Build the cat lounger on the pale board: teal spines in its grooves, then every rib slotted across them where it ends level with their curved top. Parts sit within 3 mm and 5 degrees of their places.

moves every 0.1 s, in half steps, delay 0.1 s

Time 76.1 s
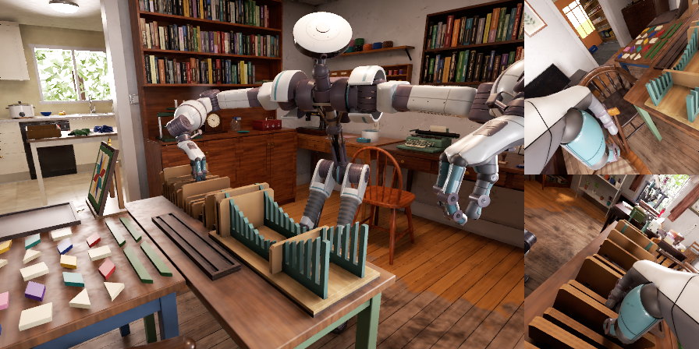C515 R426593582500600501560501420018t519540653i530579655m506579654e424512708 L588551379500600500597500523018t519460653i530422655m506422655e666511479

hold
hold
Rt500508500i500494500m500494500
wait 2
Rt501505499i500496499m500496499
Rt501508498i500495498m500494499
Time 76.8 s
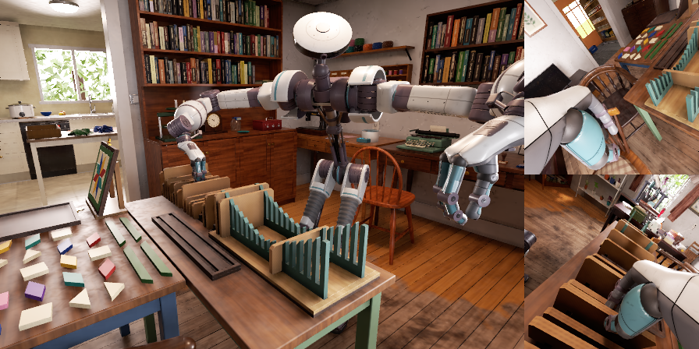C515 R426593582500600501560501420010t519545654i530575655m506575655e424512708 L588551379500600500597500523018t519460653i530422655m506422655e666511479

Rt502512497i500493497m500493498
Rt503516496i500492497m500492498
Rt504519494i500491497m500492497
Rt504520493i500490497m501491496
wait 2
R500484500
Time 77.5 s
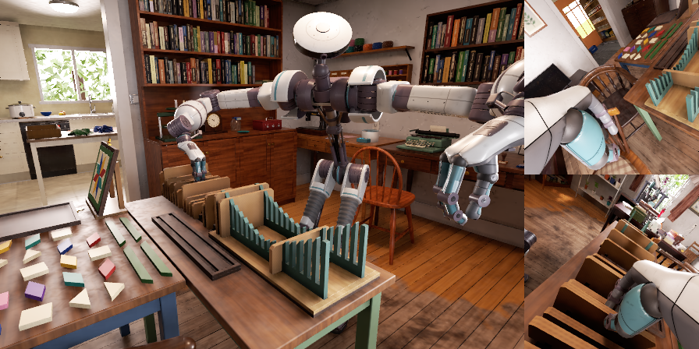C515 R426593582500600501560501420007t520546654i530574655m506574655e424512708 L588551379500600500597500523018t519460653i530422655m506422655e666511479

R500466500
R500448500
R502438499
R506420490
R514408480
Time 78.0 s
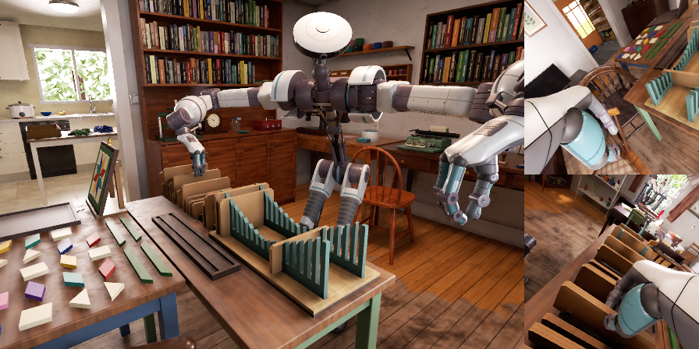C515 R426583582500600501560500420007t520546654i531574655m506574655e425510709 L588551379500600500597500523018t519460653i530422655m506422655e666511479

R528410462
R540420445e477518458
R552442430e470532435
R560458417e466540423
R564476413
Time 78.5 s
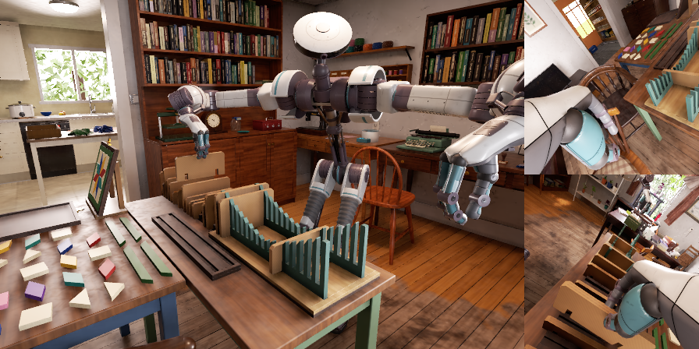C515 R434561571500600501560501420007t520546654i531574655m506574655e421513701 L588551379500600500597500523018t519460653i530422655m506422655e666511479

R566480412
R569484413
R567484414
R567484414497502499500e484526399
R567482414e488518394
